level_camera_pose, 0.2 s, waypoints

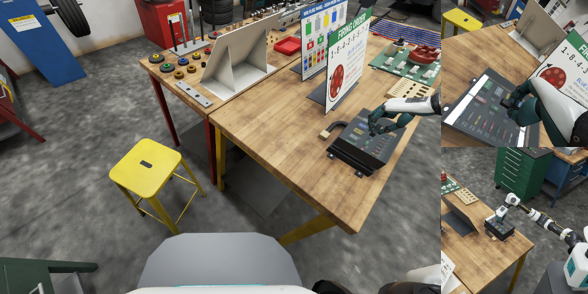R 526 431 388, -3 100 0, -68 -2 73, 9, tips 16 34 124, 24 57 125, 7 57 125, -10 43 56, -22 42 51. Base. Camera 531, 0 81 59, 100 0 0
R631608347497600500432498573009t500500500i500500500m500500500r500500500l500500500 B500500500

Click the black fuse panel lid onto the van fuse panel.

R632610347497600500432498573000t503521492i498489496m498491496r500499500
